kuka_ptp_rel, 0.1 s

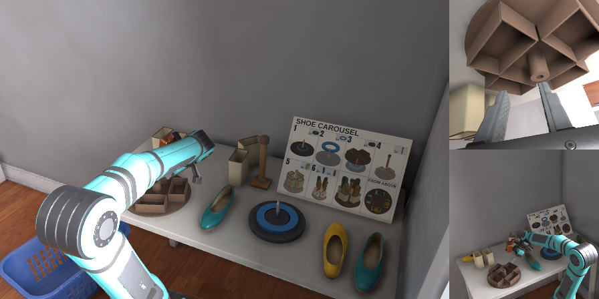R joints 9 -25 134 42 62 -87, 453 69 124, 31 54 -78, -86 50 0, 37. Camera -599 -334 925, 83 17 -53, 20 -98 0

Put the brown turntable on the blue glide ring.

PTP_REL {A1 -1.93, A2 0.90, A3 0.00, A4 0.45, A5 -0.66, A6 -0.77}
